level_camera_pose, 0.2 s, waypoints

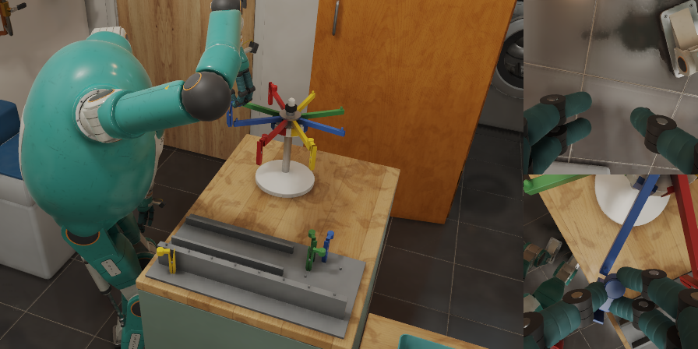R -33 651 1230, 12 99 3, 73 -6 -68, 2, tips 0 -10 144, 12 12 147, -12 5 145. L -398 1456 1661, -6 100 -8, -17 -8 -98, 30, tips 0 24 146, 12 -23 147, -12 -23 147. Base. Camera 1829, 3 58 81, 100 -5 0
R492663558512599503573494432002t500500500i500500500m500500500 L400864665494600492483492402030t500500500i500500500m500500500 B500500500

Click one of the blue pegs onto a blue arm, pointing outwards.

R492663558512599503573494432000t500528483i500470483m500481489
